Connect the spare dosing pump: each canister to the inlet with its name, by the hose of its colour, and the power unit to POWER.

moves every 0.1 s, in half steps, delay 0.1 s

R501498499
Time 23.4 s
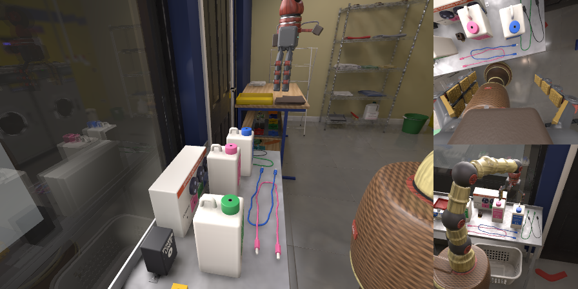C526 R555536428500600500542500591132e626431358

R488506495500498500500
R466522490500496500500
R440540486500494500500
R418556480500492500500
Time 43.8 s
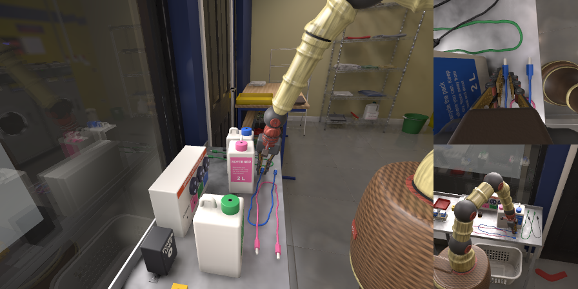C526 R545630444492597523593515466014e589471393

R512410473498478493500
R517398461498476490500
R520396448497474489500
R524400438497472489500
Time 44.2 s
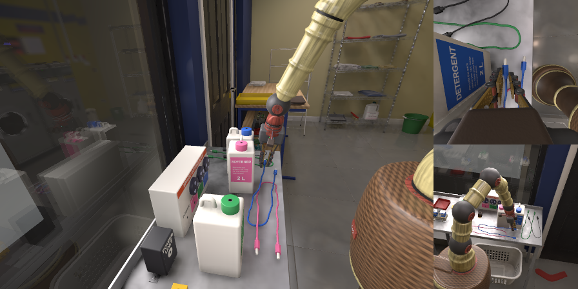C526 R547612438494597522598511481014e597454383

R527406429497472489500
R522410425498472487500
R511420423498468487500
R498430422499464486500
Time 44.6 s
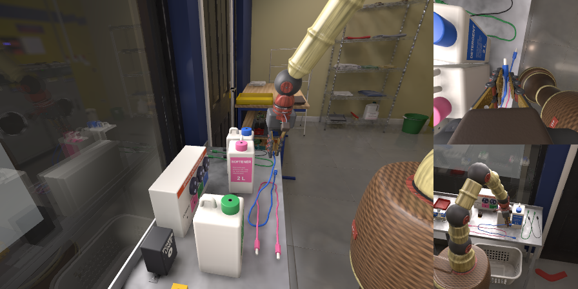C526 R552595426497598520600504498014e606445372

R487446426501454484500
R479456432502446483500
R473468435502442483500
R467470438504442484500
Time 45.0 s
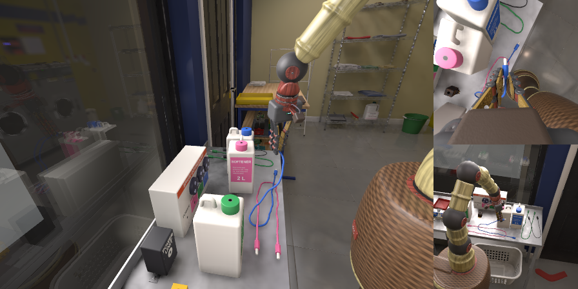C526 R550584411500598522596493528014e612439361

R465474438505442486500
R462476438509440487500
R458480440511440488500
R452486446511444488500
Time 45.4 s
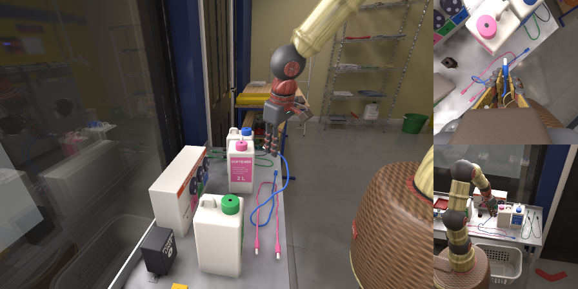C526 R542579398501596527575481564014e612437355

R436500460511452488500
R418516477512460490500
R409536501515468489500
R408548521518476489500
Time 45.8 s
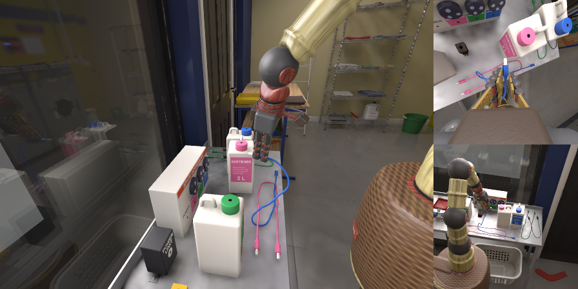C526 R529579389499594535546469583014e603440352

R409554534518480489500
R413554539518480492500
R421560545518480495500
R433568550518482498500
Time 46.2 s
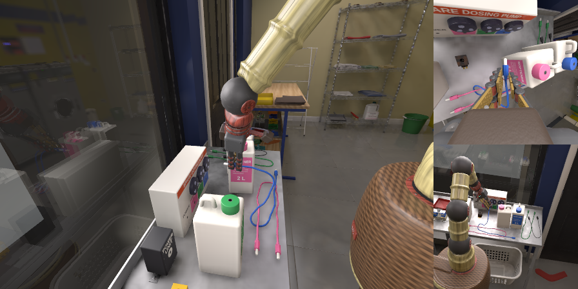C526 R507592396500588548527454585014e576455354

R453578557514486499500
R470582562510490504500
R486578560506492505500
R494568554505494507500
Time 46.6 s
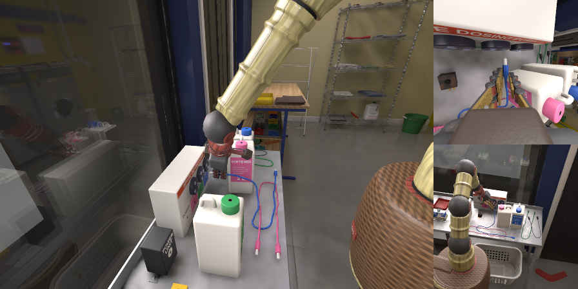C526 R497609407497583555519446582014e564469359

R499552543
R502538534
R501518520
R505506510
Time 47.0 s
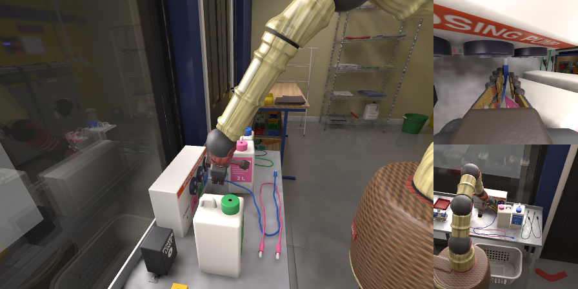C526 R496619415494583556518446582014e560476363

hold
R506498503
R504498501
hold
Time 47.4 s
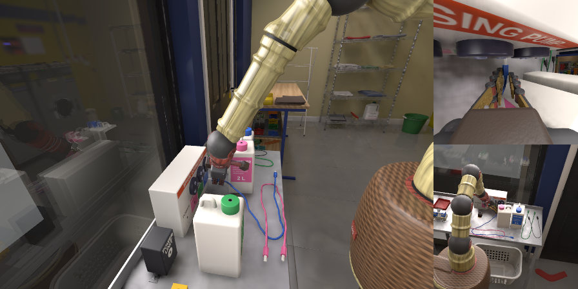C526 R496620415494583556519446582014e561476363

hold
hold
R500498503
R496498504
R493498505
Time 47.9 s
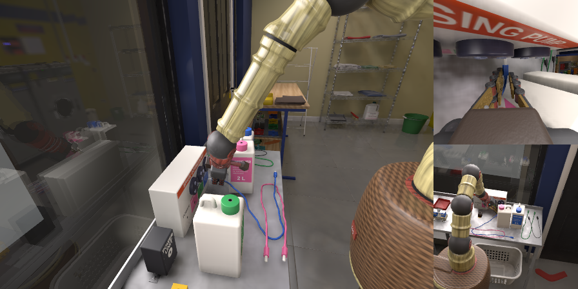C526 R496620415494583556519446582014e560476363

R492498503
R492496503
R490494502
R490494502
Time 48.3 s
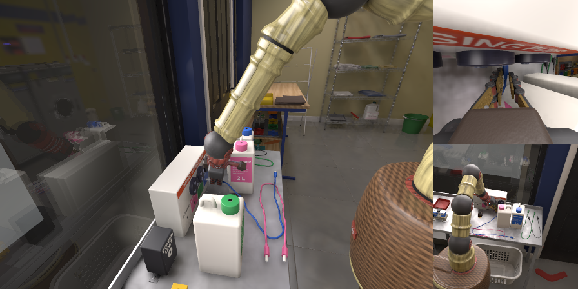C526 R494620416494583556519446582014e559477364

R489494503501498501500
hold
hold
hold
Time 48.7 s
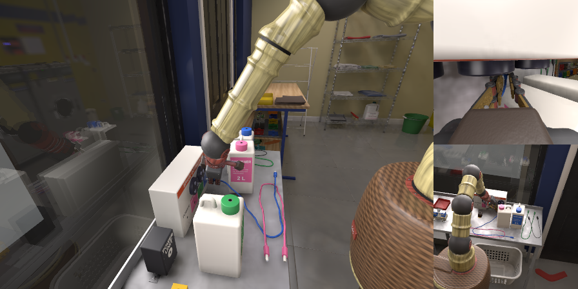C526 R492620416494582557518445582014e558478364

R493492502500498503500
R487490502
R482488505502496504500
R479488505
R483488504500496506500
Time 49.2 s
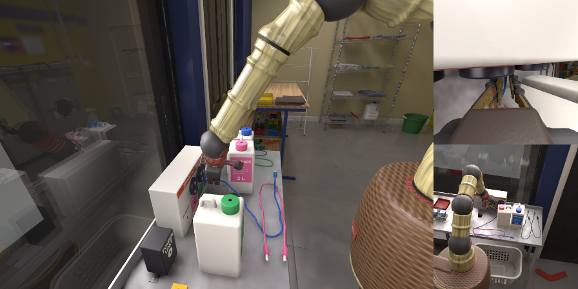C526 R491620416494582557518445582014e558478364

hold
hold
R485490505502494507500
R485492505502492510500
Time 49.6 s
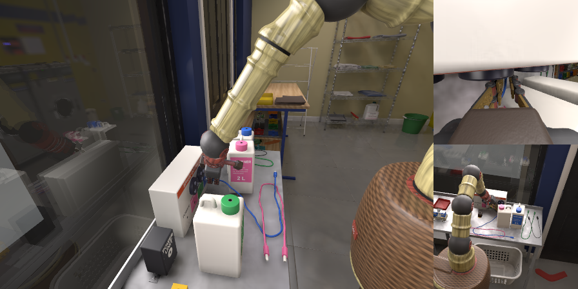C526 R491620416494582556517445582014e558478364

hold
R486490503
hold
hold
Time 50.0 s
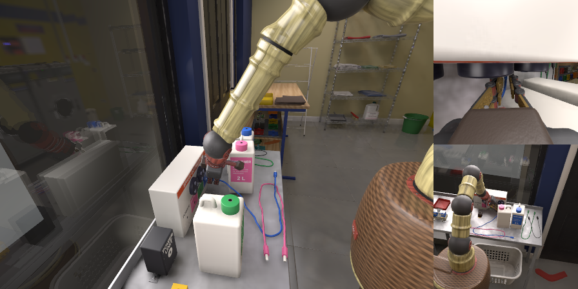C526 R491620417491582556517446582014e559478364

R483488504
R479488505502496507500
R475486507502494507500
R473486505
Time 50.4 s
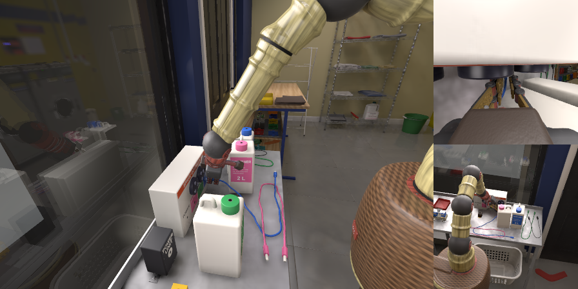C526 R491620417490582556517445582014e558478364

R472484507502494507500
hold
hold
R476490505502496513500
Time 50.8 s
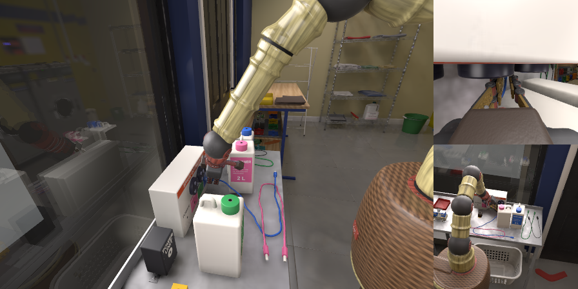C526 R491620417490582556516445582014e558479364

R479492505502498515500e504500501
R486492503502498513500e504498501
Re501498501
hold
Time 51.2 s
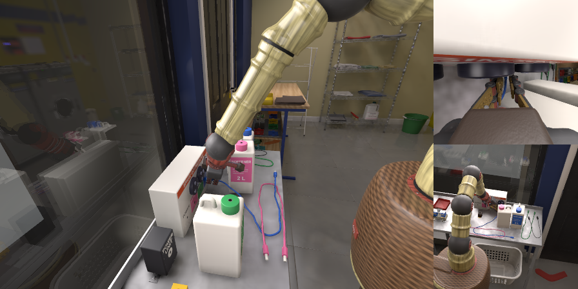C526 R490621417486581557518445582014e559479364

hold
R493492502502498504500
R499494501500500503500
R506498500500500500500
R510500498
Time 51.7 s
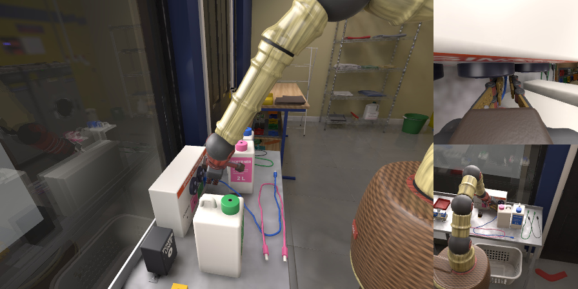C526 R490621417486581557519445582014e559478364

R511500499
hold
R511500499499502499500
hold
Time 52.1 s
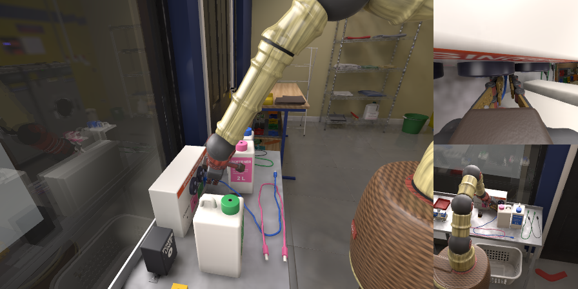C526 R490621417486581557519445582014e560478364

hold
R504496501500500500500
hold
hold
hold
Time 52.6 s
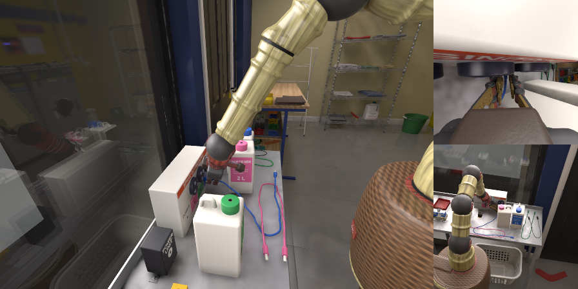C526 R490621417486581557519445582014e560478364

R503498500
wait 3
R503496503500500500514
hold
hold
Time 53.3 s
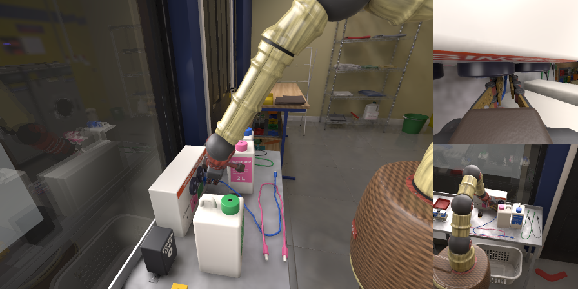C526 R490621417486581557519445582014e560478364

hold
hold
R503498500
hold
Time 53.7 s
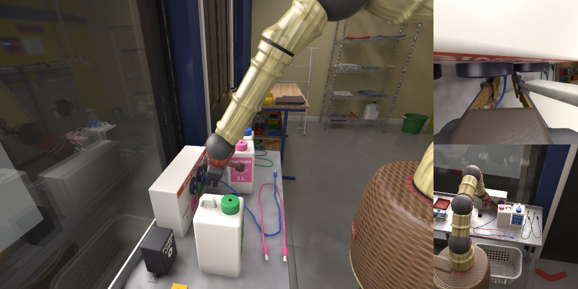C526 R490621417486581557519445582028e560478364

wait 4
R504496501
R506496503500500497500
hold
hold
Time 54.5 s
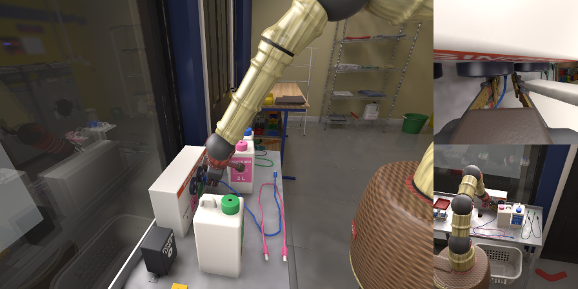C526 R490621417487581557519445581028e559478364

hold
R504494498
R515476484
R528454466499502501500
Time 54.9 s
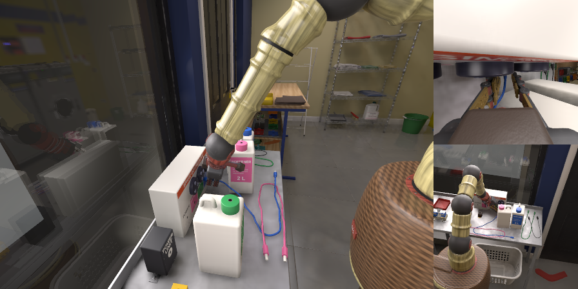C526 R491619416487581557518445582028e560477363

R535426450496504502500
R534406445491506498500
R533394446487506496500
R538396453484510496500
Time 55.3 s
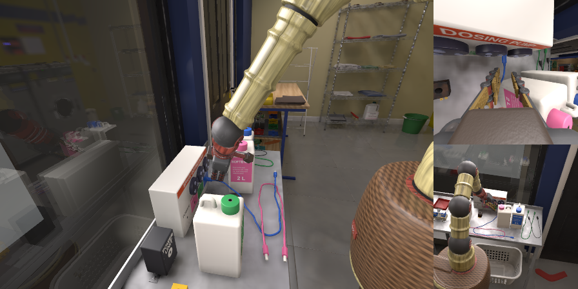C526 R498602405489584554521449583028e571462357

R555404458479524500500
R573414461473538503500
R591426469471548508500
R601436473471554511500
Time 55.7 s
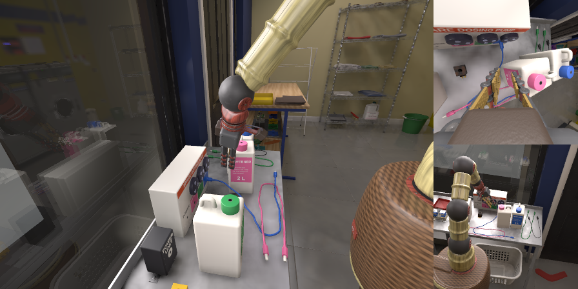C526 R509586398496590543537461584028e583450355

R608444482472556515500
R609452491474556517500
R607470514480558516500
R601490535485562513500
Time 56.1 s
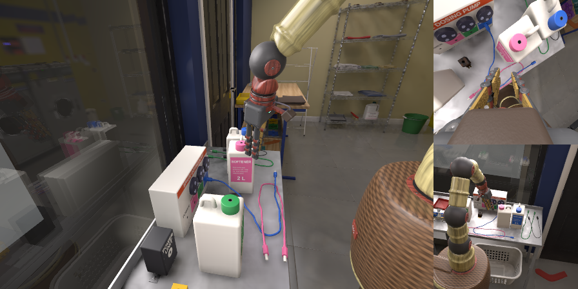C526 R532575396498597526574484565028e608438355

R589512557491564510500
R574526570495564509500
R564534578496562507500
R563536579498562509500
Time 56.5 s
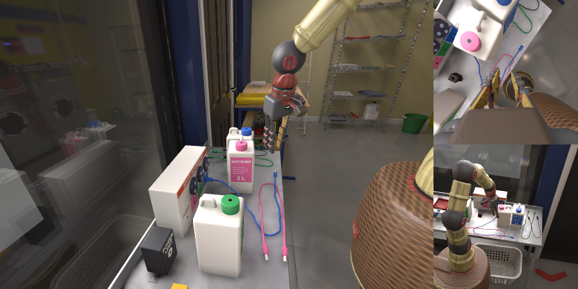C526 R548580409501598520596493528028e613438360

R562542578499564510500
R556550575502562510500
R541568570503552506500
R524586563503542503500
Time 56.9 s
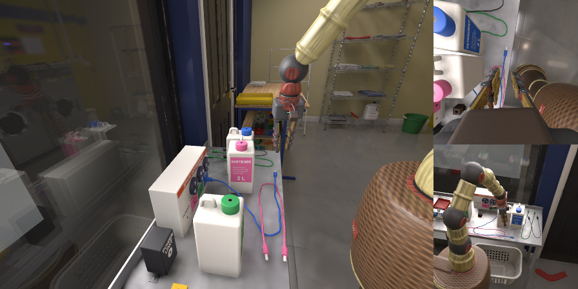C526 R558591424503598518599500486028e609442370

R506602546501536501500
R493608531503530500500
R489604517503520500500
R492592509501510501500
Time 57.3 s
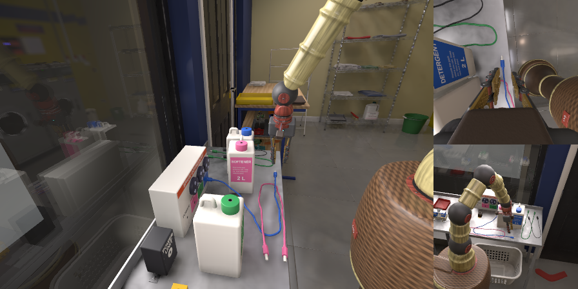C526 R558610432507598517594499466028e599452381

R497570503503504503500
R500552500
R500528497
hold
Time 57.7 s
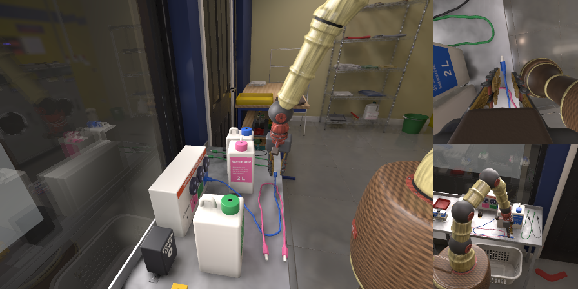C526 R558625432507598518593500463028e591464388

hold
hold
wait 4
R500498500
R500502503499496499500
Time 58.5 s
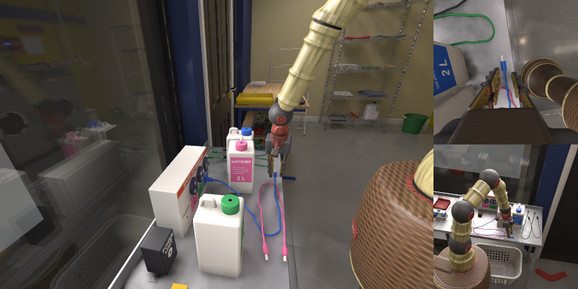C526 R557625432507598518593500463028e590464388

R500504506499494499500
R500504508500494500500
R502502510500494500500
R503502508500494500500
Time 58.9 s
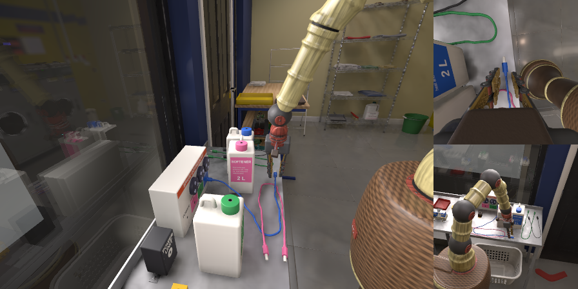C526 R557626434507598518594500467028e590465389

R503504506
R501506501
R501510499500498500500
R500510497
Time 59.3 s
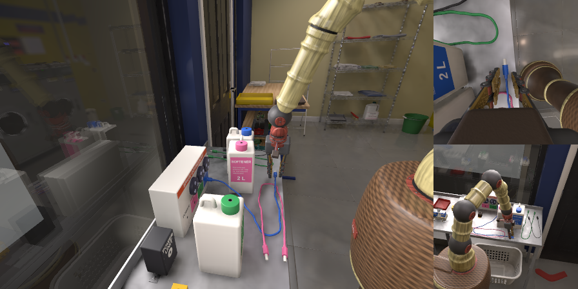C526 R557628435507598518595499469028e589466391

R501510499
R501508499
R501508499
R501496499
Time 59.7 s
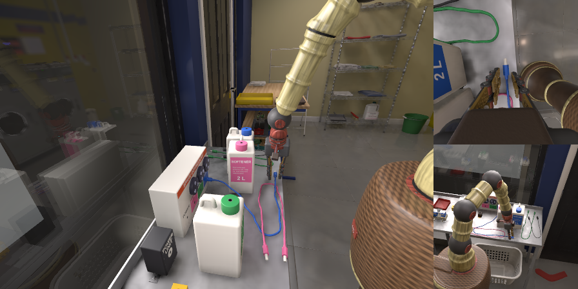C526 R557630435506598518595500470028e588468391

R504496498
hold
hold
hold
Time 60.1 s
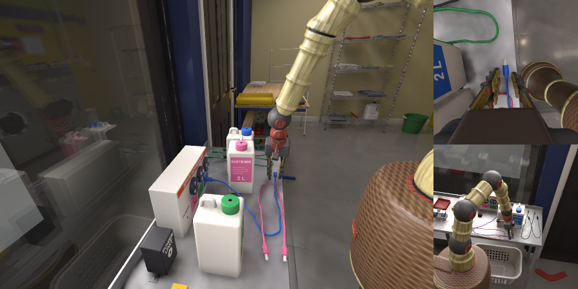C526 R557630435506598518595499470028e589468391

hold
R501498499500500500472
hold
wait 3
R501496499
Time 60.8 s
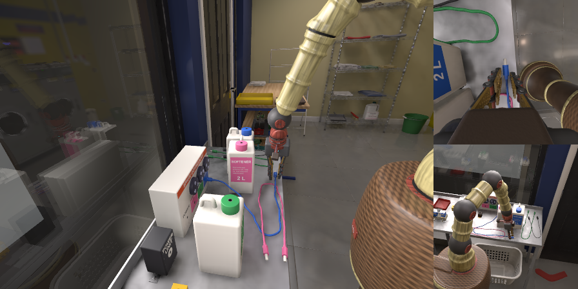C526 R557630435506598518595499470015e588468391

hold
hold
hold
hold
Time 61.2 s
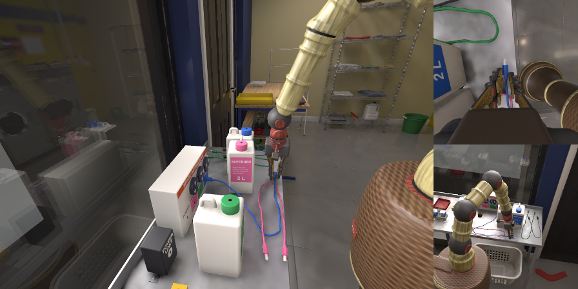C526 R557630435506598518595499470014e588468391

hold
hold
R503468500
R504438501499502501500
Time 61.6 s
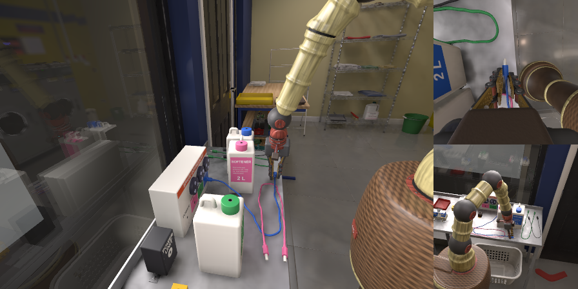C526 R557630435506598518595499470014e588468391

R509416505487504505500
R513414509473508508500
R516410518461512513500
R517408523451514518500
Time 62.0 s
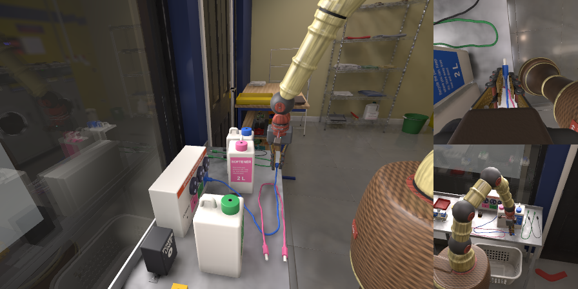C526 R559615436504599510594500467014e596457390

R514404526444514522500
R508400527444516525500
R501396528445516528500
R494392527443514529500
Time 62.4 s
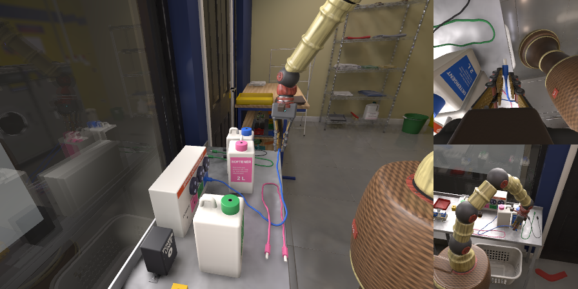C526 R561597442489596476591500458014e607452398

R483390528445514531500
R471390525446514532500
R460392523446514535500
R451396521446514535500
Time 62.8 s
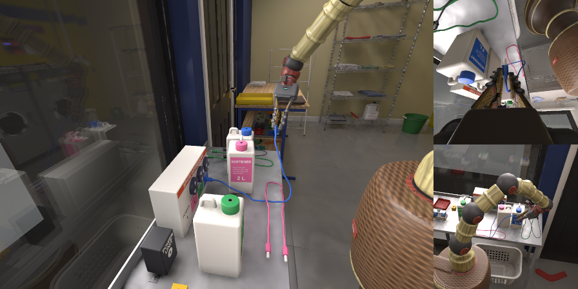C526 R557572448464573442585501448014e613458413

R437412521448514536500
R417432519448514539500
R410466515453514536500
R416500512462512530500
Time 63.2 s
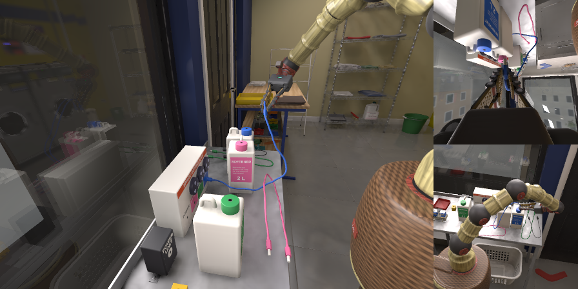C526 R545557452446543427581501441014e612466422

R437526507474510522500
R467540500
R491534498
hold
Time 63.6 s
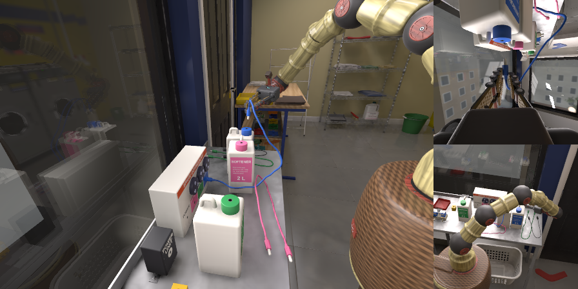C526 R531562455437519425577501436014e606481431

R503502497
hold
hold
hold
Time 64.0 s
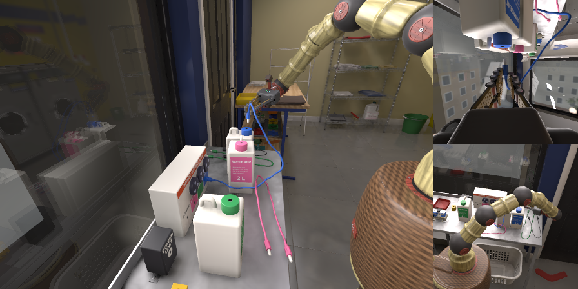C526 R531564455436519425576502435014e606481432

R501496496
hold
hold
R501496496
hold
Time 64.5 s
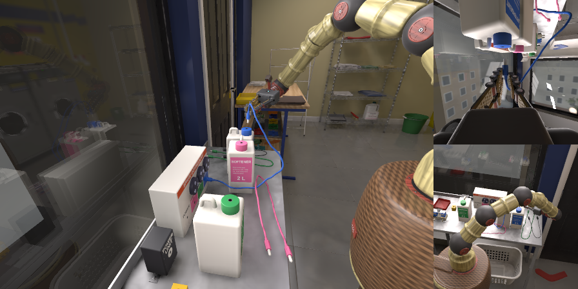C526 R531564455436519425576501435014e606481432

hold
R500498497
R500502497
R499506499
R499508499
R499508499
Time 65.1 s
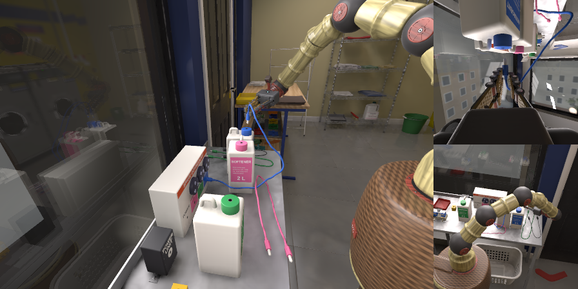C526 R531565455436519425576501435014e605482432

R500508497
R500508497
R500510497
R500510497
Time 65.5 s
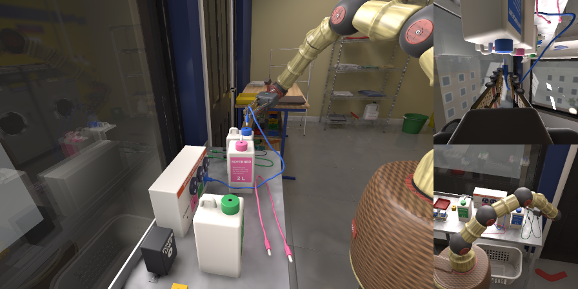C526 R530567455436519425576501435014e605484433

R500508497
R500508497
R500508497
R501508496
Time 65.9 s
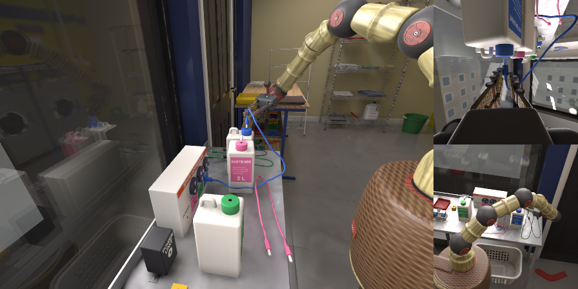C526 R530570455436519425576501435014e604485434

R503506497
R503508497
R501508496499498499500
R501508496
